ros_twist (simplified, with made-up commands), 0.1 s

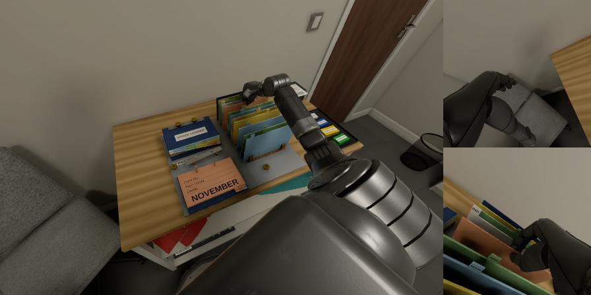R 527 -571 161, 23 -6 -97, 94 -24 24, 0, tips 15 41 124, 23 53 125, 8 53 125, -10 40 59, -21 40 54. L 525 172 441, 0 0 -100, -100 0 0, 96, tips 15 12 123, 21 -106 124, 4 -106 125, -13 -107 122, -28 -104 102. Base. Head -38 50. Camera 53 -49 663, 50 -39 -77, -62 -79 0

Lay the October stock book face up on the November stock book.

right_twist: {linear: {x: 0.010, y: 0.006, z: 0.135}, angular: {x: 0.00, y: 0.00, z: 0.00}}
right_gripper: {position: 0.000}
right_thumb: {thumb_x: 0.000, thumb_y: 0.000, thumb_z: 0.000}
right_index: {index_x: 0.000, index_y: 0.000, index_z: 0.000}
right_middle: {middle_x: 0.000, middle_y: 0.000, middle_z: 0.000}
right_ring: {ring_x: 0.000, ring_y: 0.000, ring_z: 0.000}
right_little: {little_x: -0.003, little_y: 0.008, little_z: -0.012}
left_twist: {linear: {x: -0.001, y: 0.003, z: 0.000}, angular: {x: 0.00, y: 0.00, z: 0.00}}
left_gripper: {position: 0.096}
left_thumb: {thumb_x: 0.000, thumb_y: 0.000, thumb_z: 0.000}
left_index: {index_x: 0.000, index_y: 0.000, index_z: 0.000}
left_middle: {middle_x: 0.000, middle_y: 0.000, middle_z: 0.000}
left_ring: {ring_x: 0.000, ring_y: 0.000, ring_z: 0.000}
left_little: {little_x: 0.000, little_y: 0.000, little_z: 0.000}
cmd_vel: {linear: {x: 0.000, y: 0.000}, angular: {z: 0.00}}
head: {pan: 0.00, tilt: 0.00}
